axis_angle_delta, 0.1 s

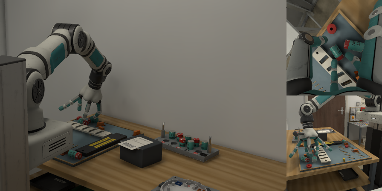R 764 267 58, 4 38 -92, -36 -86 -37, 62, tips 0 -39 147, 109 -35 133, 23 32 146, -23 32 147, -109 -35 133. Base. Camera -782 -792 644, 87 43 -26, 45 -89 4

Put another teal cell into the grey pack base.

position: 0.0 -0.1 -1.0; rotation: 0.09 -0.15 -0.98 0.1; gripper: 6.2; thumb: 0.0 0.0 0.0; index: 0.4 -0.1 -0.4; middle: 0.0 0.0 0.0; ring: 0.0 0.0 0.0; little: -0.4 -0.1 -0.4
base: 0.0 0.0 0.0
